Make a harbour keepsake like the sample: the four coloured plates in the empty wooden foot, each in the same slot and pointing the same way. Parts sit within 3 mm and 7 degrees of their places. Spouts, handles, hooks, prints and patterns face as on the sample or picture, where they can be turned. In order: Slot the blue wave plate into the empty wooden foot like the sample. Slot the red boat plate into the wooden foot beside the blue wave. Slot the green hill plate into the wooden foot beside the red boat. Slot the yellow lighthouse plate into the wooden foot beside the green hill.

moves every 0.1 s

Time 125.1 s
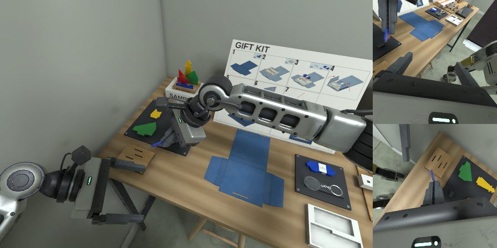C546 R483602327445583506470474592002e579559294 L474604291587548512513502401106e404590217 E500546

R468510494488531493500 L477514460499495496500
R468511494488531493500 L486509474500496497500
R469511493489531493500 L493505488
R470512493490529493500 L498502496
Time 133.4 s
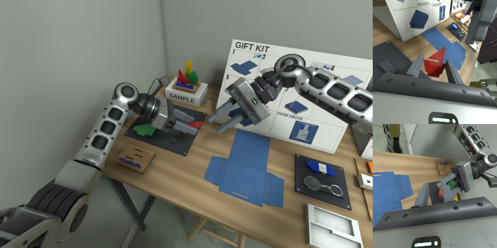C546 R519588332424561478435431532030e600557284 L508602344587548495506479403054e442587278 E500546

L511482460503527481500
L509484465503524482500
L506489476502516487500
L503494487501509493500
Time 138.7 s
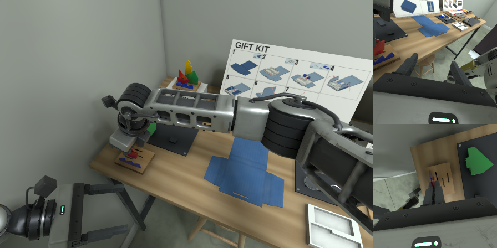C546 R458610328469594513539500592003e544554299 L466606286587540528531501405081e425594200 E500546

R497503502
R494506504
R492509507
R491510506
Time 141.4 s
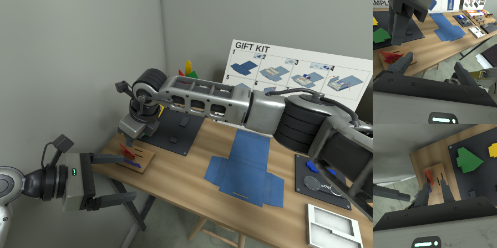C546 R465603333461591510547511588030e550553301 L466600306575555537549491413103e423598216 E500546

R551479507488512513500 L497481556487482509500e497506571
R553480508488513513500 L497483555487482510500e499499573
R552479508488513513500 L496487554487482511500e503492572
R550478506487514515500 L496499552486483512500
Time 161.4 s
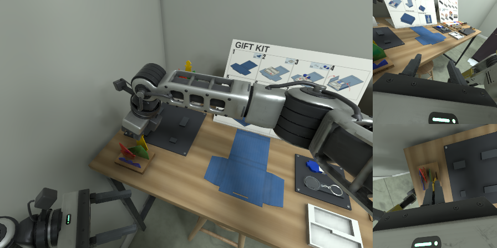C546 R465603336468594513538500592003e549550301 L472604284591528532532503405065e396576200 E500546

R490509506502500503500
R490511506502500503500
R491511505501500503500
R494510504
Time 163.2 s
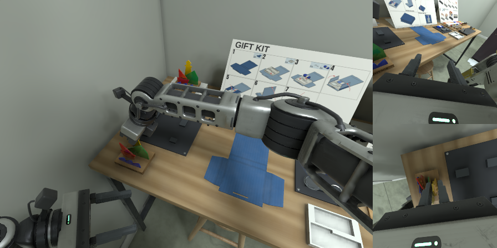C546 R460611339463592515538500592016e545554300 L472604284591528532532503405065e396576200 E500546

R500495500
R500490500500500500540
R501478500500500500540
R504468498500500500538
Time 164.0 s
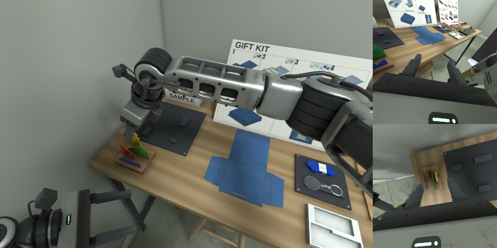C546 R467592334463592516538500592060e556546303 L472604284591528532532503405065e396576200 E500546

R519486488
R510492493
R504497497
hold
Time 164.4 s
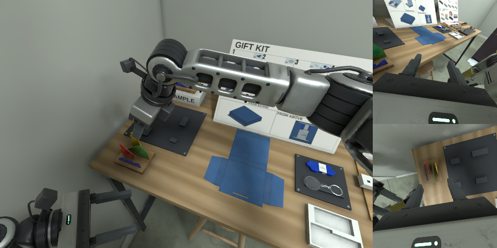C546 R473588331463592516538500592060e562545303 L472604284591528532532503405065e396576200 E500546

hold
hold
hold
hold
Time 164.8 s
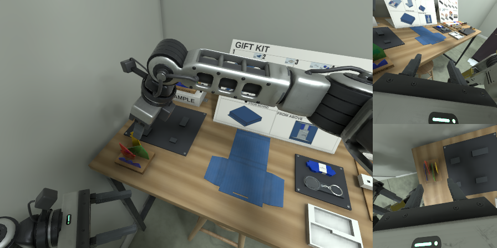C546 R473588331463592515538500592060e562545303 L472604284591528532532503405065e396576200 E500546

hold
hold
hold
hold
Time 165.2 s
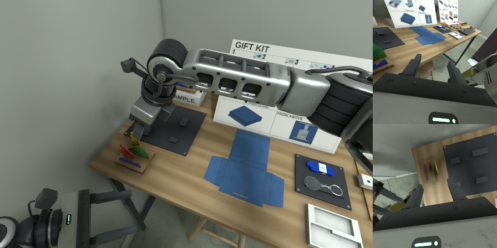C546 R473588331463592515538500592060e562545303 L472604284591528532532503405065e396576200 E500546

done
